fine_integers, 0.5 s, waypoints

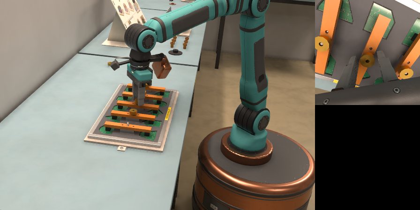R 579 468 60, 0 0 -100, 50 -87 0, 36. Camera 462 1683 647, 4 -90 -44, -100 -7 6
57881,46812,5966,-30357,-8079,61,3642

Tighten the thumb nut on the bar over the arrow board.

57930,46809,5920,-31067,-5007,-30,42
